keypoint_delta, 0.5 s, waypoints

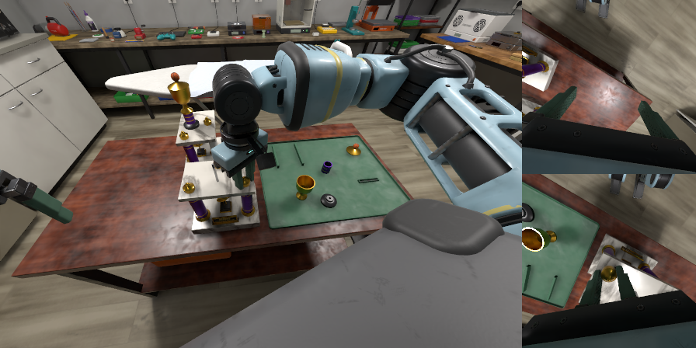R -40 332 267, -1 100 0, -67 -1 -74, 26. L -386 267 112, 0 100 0, -90 0 -44, 110. Base. Head -26 49. Camera 512, 0 76 65, 100 0 0

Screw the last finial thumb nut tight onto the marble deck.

R500501501508500458492500542 L500500500 B500500500
